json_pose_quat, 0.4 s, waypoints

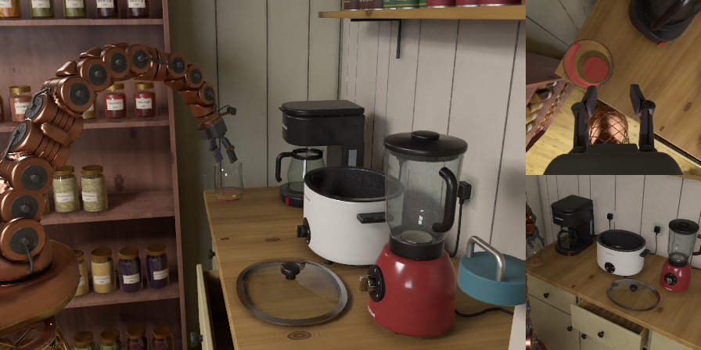R 715 143 155, 36 -5 -93, 20 -97 13, 54. Camera -119 -1235 588, 55 78 -29, 81 -58 -1
{"arm": {"position": [0.715, 0.143, 0.155], "rotation": [0.045, 0.976, 0.109, 0.181], "gripper": 0.054}}

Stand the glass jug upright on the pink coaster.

{"arm": {"position": [0.692, 0.139, 0.167], "rotation": [0.039, 0.977, 0.107, 0.178], "gripper": 0.060}}
